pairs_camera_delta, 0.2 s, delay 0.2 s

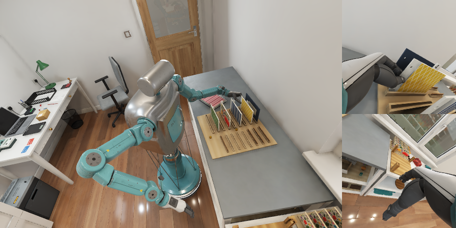R 51 480 831, 20 71 68, 91 13 -40, 96, tips 15 -12 123, 21 106 124, 4 106 125. L 591 -99 1390, 24 81 -53, -96 28 0, 0, tips 16 -41 124, 21 -52 125, 7 -52 125. Base. Camera 1076, -20 -71 -68

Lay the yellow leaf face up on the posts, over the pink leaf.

R: position x=+0 y=+0 z=+0 | L: position x=-14 y=-48 z=-42 rotation rx=-0.6 ry=-0.1 rz=+0.2 grip=+1 thumb thumb_x=+5 thumb_y=-37 thumb_z=-22 index index_x=-3 index_y=+27 index_z=-15 middle middle_x=-3 middle_y=+15 middle_z=-8 | base forward=+0 left=+0 turn_left=+0.0
